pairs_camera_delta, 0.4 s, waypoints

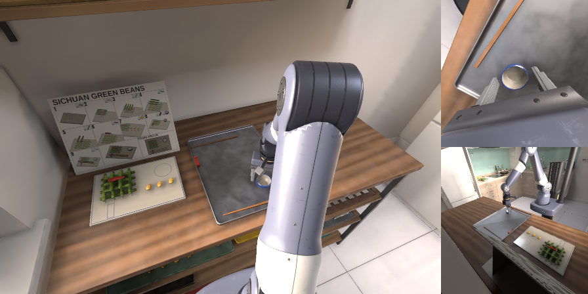R 163 122 789, 0 72 69, -97 -17 18, 74. Base. Camera 674, 0 -72 -70

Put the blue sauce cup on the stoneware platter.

position x=+0 y=+4 z=+4 rotation rx=-0.1 ry=-0.2 rz=-0.5 | base forward=+0 left=+0 turn_left=+0.0
